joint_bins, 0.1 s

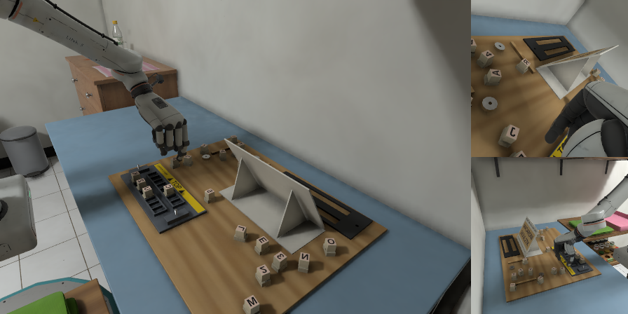R joints -9 13 113 -63 66 84, 588 -46 77, -5 -2 -100, 39 -92 -1, 26, tips 21 34 177, 21 99 178, 9 62 105, -14 57 94, -30 56 83. Torso joints 424. Base. Camera 295 -806 511, 51 71 -49, 81 -58 0

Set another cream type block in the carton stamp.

131 132 124 131 116 121 49 128 128 128 128 128 128 128 128 128 128 128 128 128 128 128 128 128 128 128
